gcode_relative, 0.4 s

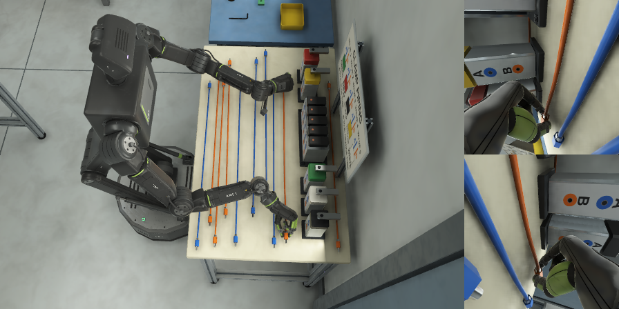R 617 -385 17, 3 -79 -61, 100 1 3, 2, tips 15 34 124, 16 58 125, 7 43 69, -10 40 61, -21 39 55. L 613 314 17, 3 79 -61, -100 1 -3, 3, tips 15 -33 124, 16 -57 125, 6 -44 66, -10 -42 58, -22 -41 53. Base. Camera 449 -786 1607, -3 42 -91, 100 4 -1

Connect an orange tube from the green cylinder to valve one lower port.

T1 G91 G1 X-2.3 Y2.0 Z59.9 A-0.3 B1.1 C2.7 S0.0
T1 M100 (index) -0.6 -1.0 -0.3
T1 M100 (middle) 0.1 0.1 -2.8
T1 M100 (ring) 0.1 0.9 -3.0
T1 M100 (little) -0.2 1.3 -2.7
T2 G91 G1 X0.1 Y-2.4 Z59.1 A0.1 B1.7 C-2.4 S0.0
T2 M100 (middle) 0.0 -1.0 -1.4
T2 M100 (ring) 0.2 -0.5 -1.1
T2 M100 (little) -0.2 -1.0 -1.4
